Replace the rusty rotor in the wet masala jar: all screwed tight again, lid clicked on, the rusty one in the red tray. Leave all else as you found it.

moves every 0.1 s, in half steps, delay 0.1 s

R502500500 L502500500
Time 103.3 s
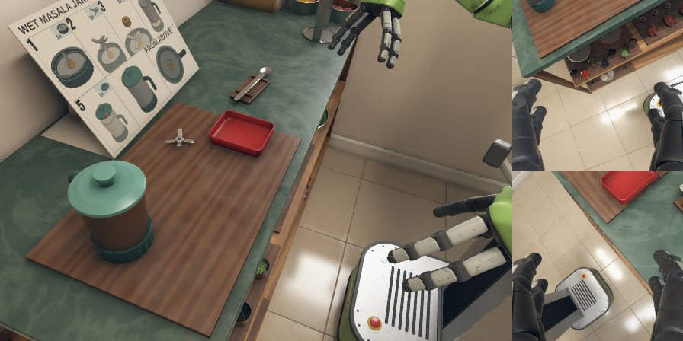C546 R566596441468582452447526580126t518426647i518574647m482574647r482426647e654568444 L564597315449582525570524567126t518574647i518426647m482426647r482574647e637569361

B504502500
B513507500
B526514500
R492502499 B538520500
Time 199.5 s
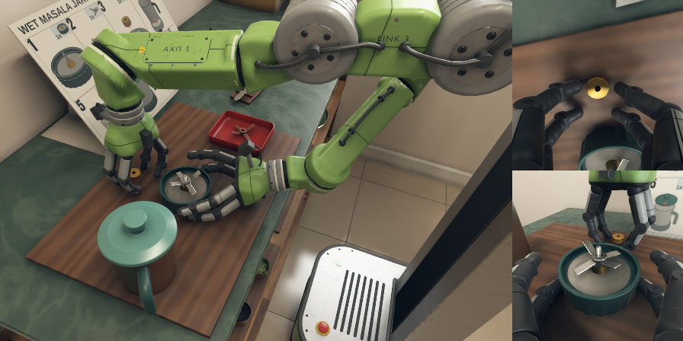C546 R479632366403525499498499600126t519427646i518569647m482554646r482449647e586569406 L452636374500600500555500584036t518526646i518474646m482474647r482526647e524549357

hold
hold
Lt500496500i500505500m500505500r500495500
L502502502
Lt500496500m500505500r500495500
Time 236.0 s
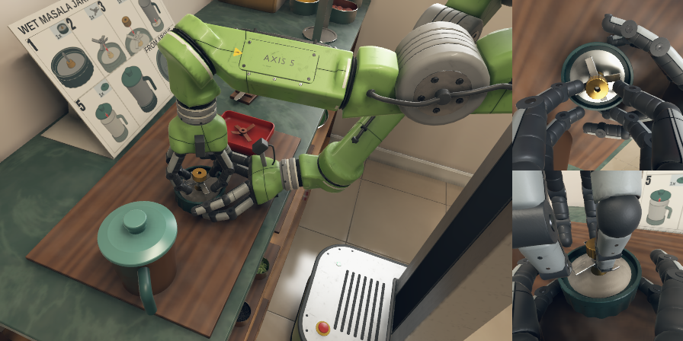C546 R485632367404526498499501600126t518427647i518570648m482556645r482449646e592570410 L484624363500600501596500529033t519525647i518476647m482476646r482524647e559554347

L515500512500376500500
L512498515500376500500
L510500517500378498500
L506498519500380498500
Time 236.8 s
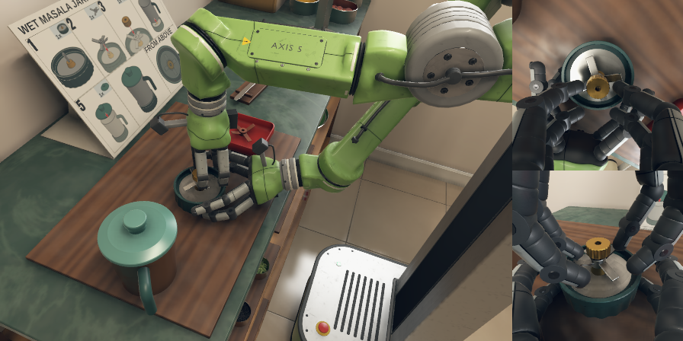C546 R485632367404526498499501600126t518427647i518570648m482556645r482449646e592570409 L487623369500600501470499595033t519525647i518476647m482476646r482524647e561548349

hold
hold
L500502500t500496499i500504499m500502500r500497500
Lt500494499i500506499m500504500r500495500
L500502500t500494500i500506500
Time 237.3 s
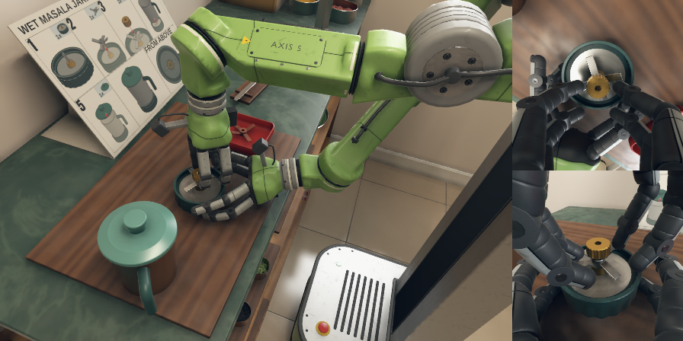C546 R485632367404526498499501600126t518427647i518570648m482556645r482449646e592570409 L487624369500600501466499594031t519524647i518477647m482476646r482523647e561548349

L500500500500506500500t500496500m500504500r500495500
L502500496500534500500t500501500i500499500m500504500
L503500490500568500500t500484493i500524489m500523491r500477490
L502500486500598500500t500470484i500542475m500539477r500461476
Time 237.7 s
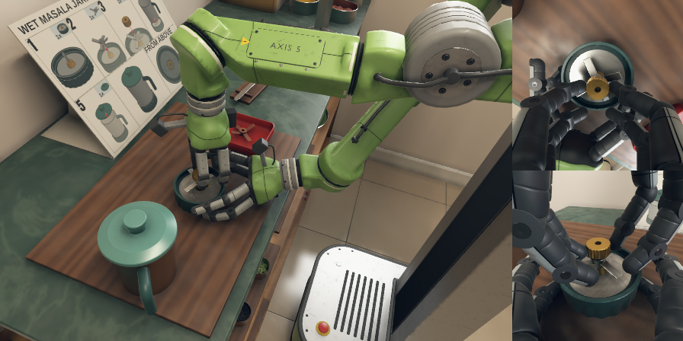C546 R485632367404526498499501600126t518427647i518570648m482556645r482449646e592570409 L487624368500600501474499597025t519520647i518479647m482481646r482518647e561549349

L500500484500614502500t499464478i500548466m500543468r500457467
L494498483500620502500t499467481i500545470m500531478r500469478
R507512505 L490498485500622502500t499468483i500544472m500529481r500471481
L488498487500624500500t500470483i500543473m500528482r500473482
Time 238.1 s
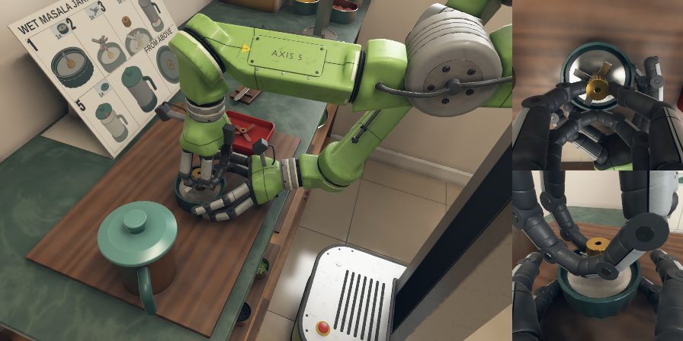C546 R485632367404526498499501600126t518427647i518570648m482556645r482449646e592570410 L487624365500600501547499588018t518517645i518483645m482495641r482504640e561552348

L485498490500624500500t500470485i500542475m500527483r500474483
L483498494500624502500t500472486i500540477m500525484r500475484
L482498498500624502500t500473486i500538478m500524485r500477485
L482498502500624502500t500473487i500537480m500523487r500478487
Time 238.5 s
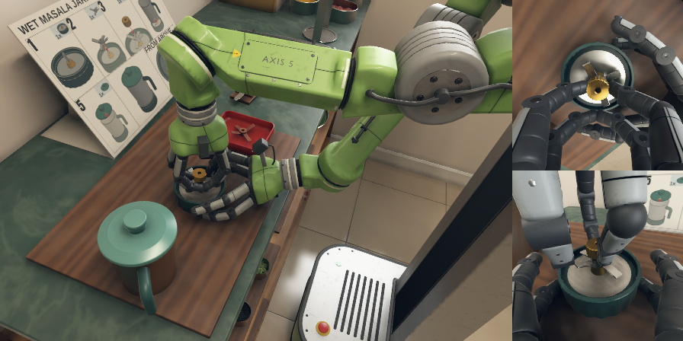C546 R485632367404526498499501600126t518427647i518570648m482556646r482449646e592570410 L484624363500600501598499520018t518517646i518483645m482494641r482504641e559554347

L483498506500622502500t500475488i500535481m500521488r500479488
L485498510500622502500r500480488
L487498513500624502500t500476489i500533483m500519489r500481489
L490498517500624502500t500477490i500532484m500518490r500482490
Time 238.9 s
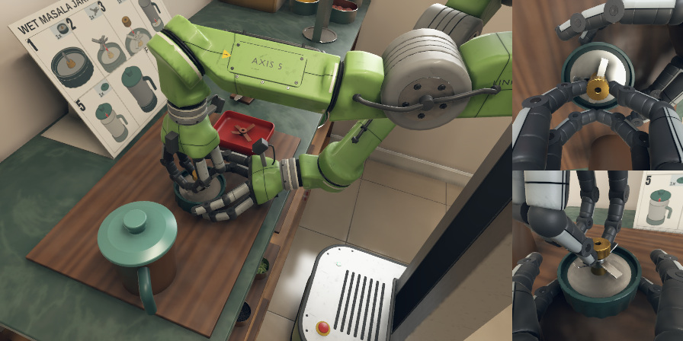C546 R485632367404526498499501600126t518427647i518570648m482556646r482449646e592570410 L480624364500600501579500438019t519517646i518483646m482494642r482504641e555557348

L494498519500624502500t500478490r500483490
L498500518500622502500i500531485m500517491r500484491
L502500520500622500500t499479491i500530486m500516492r500485492
L506500519500622500500t499480491i500529486m500515492
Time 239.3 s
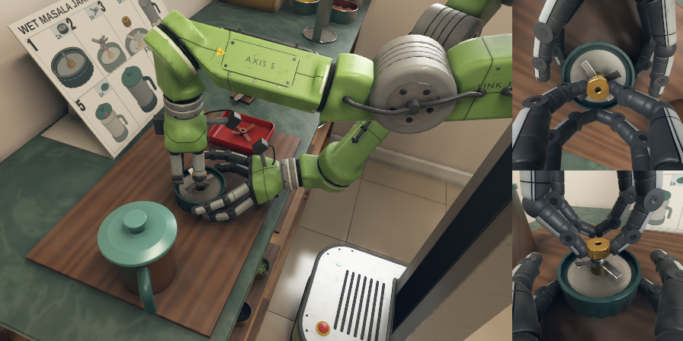C546 R485632367404526498499501600126t518427647i518570648m482555646r482449646e592570410 L478624367500600501503501400019t519517646i518482646m482494642r482504641e554560349

L510500517500624502500t499480492i500528487m500514493r500486493
L514498515500624502500t500481492i500527487r500487493
L515500512500624502500i500527488m500513494
L517500510500624500500t500482493i500526489m500512494r500488494
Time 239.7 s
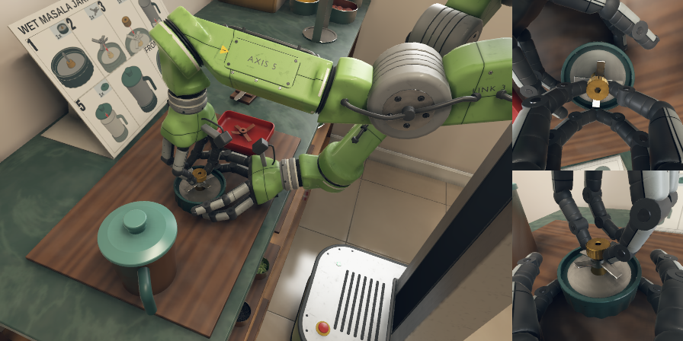C546 R485632367404526498499501600126t518427647i518570648m482555646r482449646e592570410 L480624370500600501425500434019t518518646i518482646m482494642r482505642e555563350

L521500506500624500500t500483493i500525489m500511495r500489495
L520500500500622500500t500484494i500524490m500510495r500491496
L520500498500620502500t500485494i500522491m500508496r500492496
L517500494500608502500t499486495i500521492m500507497r500493497
